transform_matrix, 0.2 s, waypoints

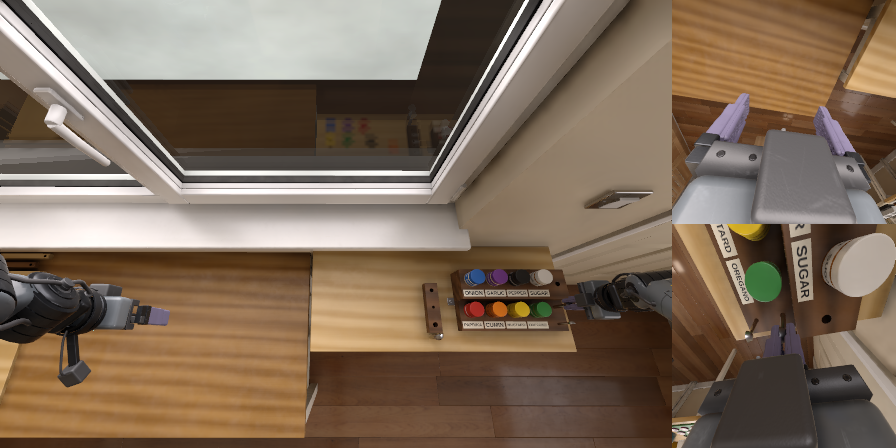R 312 -681 101, 0 0 -100, 100 0 0, 8. L 254 388 386, 0 0 -100, 0 -100 0, 94. Base. Head 0 69. Camera 216 0 987, 36 0 -93, 0 -100 0
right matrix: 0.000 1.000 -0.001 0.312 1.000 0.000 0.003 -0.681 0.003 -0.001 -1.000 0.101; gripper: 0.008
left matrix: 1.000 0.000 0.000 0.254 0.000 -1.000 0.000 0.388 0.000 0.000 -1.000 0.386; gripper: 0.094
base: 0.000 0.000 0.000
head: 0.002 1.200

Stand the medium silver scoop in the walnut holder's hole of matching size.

right matrix: 0.000 1.000 0.000 0.312 1.000 0.000 0.003 -0.681 0.003 0.000 -1.000 0.094; gripper: 0.026
